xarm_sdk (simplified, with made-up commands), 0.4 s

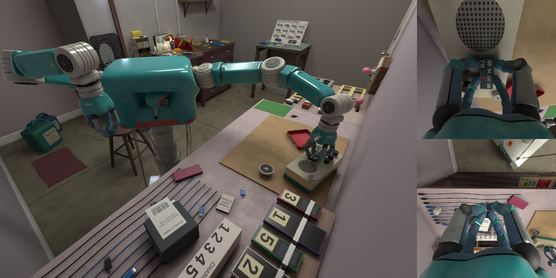R 480 -72 264, 0 0 -100, 0 100 0, 5, tips 0 -9 123, 9 0 123, 0 9 123, -9 0 123. L 484 653 86, 0 0 -100, -23 -97 0, 33, tips 0 23 122, 24 0 122, 0 -23 122, -24 0 122. Base. Camera 1000 192 598, -79 7 -60, 11 99 -2
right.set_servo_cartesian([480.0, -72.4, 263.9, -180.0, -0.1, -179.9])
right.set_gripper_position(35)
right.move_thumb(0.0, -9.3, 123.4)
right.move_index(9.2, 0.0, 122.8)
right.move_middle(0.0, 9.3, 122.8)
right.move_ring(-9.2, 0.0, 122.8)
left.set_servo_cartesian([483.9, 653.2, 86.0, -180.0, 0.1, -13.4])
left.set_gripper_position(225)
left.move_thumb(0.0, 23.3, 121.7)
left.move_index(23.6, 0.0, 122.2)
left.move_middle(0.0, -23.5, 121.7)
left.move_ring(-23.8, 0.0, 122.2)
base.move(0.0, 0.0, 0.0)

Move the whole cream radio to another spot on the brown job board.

right.set_servo_cartesian([479.4, -73.0, 264.0, -180.0, -0.1, -179.9])
right.set_gripper_position(30)
right.move_thumb(0.0, -9.3, 123.1)
right.move_index(9.1, 0.0, 122.6)
right.move_middle(0.0, 9.2, 122.7)
right.move_ring(-9.1, 0.0, 122.6)
left.set_servo_cartesian([483.2, 653.5, 115.3, -179.9, -0.1, -13.4])
left.set_gripper_position(123)
left.move_thumb(0.0, 4.0, 111.3)
left.move_index(-7.2, 0.0, 103.2)
left.move_middle(0.0, 5.5, 104.7)
left.move_ring(7.1, 0.0, 103.2)
